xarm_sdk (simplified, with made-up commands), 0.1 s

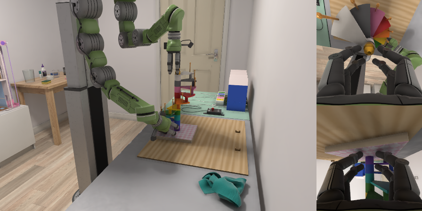R 467 -147 830, 20 76 -61, -97 26 0, 28, tips 18 -21 146, 18 22 146, -18 22 146, -18 -22 146. L 467 -85 1121, 0 0 -100, 18 -98 0, 36, tips 19 26 146, 18 -26 147, -18 -17 146, -18 16 147. Base. Camera 762 -1156 1310, -32 89 -31, 94 33 -1
right.set_servo_cartesian([467.4, -146.6, 830.3, 179.8, 52.3, -105.2])
right.set_gripper_position(188)
right.move_thumb(17.9, -21.4, 146.1)
right.move_index(18.4, 22.5, 145.5)
right.move_middle(-18.4, 21.7, 146.2)
right.move_ring(-18.4, -21.6, 146.0)
left.set_servo_cartesian([467.0, -84.6, 1120.7, -180.0, -0.1, 10.5])
left.set_gripper_position(245)
left.move_thumb(19.0, 26.1, 146.3)
left.move_index(18.4, -26.2, 146.7)
left.move_middle(-18.4, -17.1, 146.4)
left.move_ring(-18.4, 15.9, 146.5)
base.move(0.0, 0.0, 0.0)

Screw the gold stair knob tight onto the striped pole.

right.set_servo_cartesian([465.5, -145.4, 823.6, 180.1, 52.1, -104.8])
right.set_gripper_position(190)
right.move_thumb(18.2, -22.2, 146.4)
right.move_index(18.4, 22.3, 146.5)
right.move_middle(-18.4, 21.8, 146.1)
right.move_ring(-18.4, -21.7, 146.0)
left.set_servo_cartesian([468.0, -84.9, 1119.9, -179.9, -0.1, 11.5])
left.set_gripper_position(248)
left.move_thumb(18.5, 25.3, 146.3)
left.move_index(18.4, -26.4, 146.7)
left.move_middle(-18.4, -24.3, 146.3)
left.move_ring(-18.4, 24.7, 146.5)
base.move(0.0, -0.1, 0.0)
